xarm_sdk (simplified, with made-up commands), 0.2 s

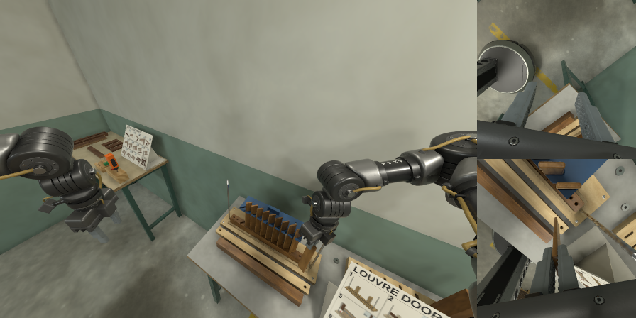R 398 -288 283, -1 -1 -100, 33 -95 0, 6. L 460 351 383, 0 0 -100, 100 -9 0, 52. Base. Camera 139 -8 835, 82 -9 -56, -11 -99 0
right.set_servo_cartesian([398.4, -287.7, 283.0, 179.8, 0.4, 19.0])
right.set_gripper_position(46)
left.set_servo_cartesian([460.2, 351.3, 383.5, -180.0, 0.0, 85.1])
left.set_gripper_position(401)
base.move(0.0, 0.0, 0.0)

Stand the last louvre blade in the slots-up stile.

right.set_servo_cartesian([435.4, -225.2, 276.9, 179.8, 0.4, 34.0])
right.set_gripper_position(0)
left.set_servo_cartesian([459.9, 350.4, 383.8, -180.0, 0.0, 85.1])
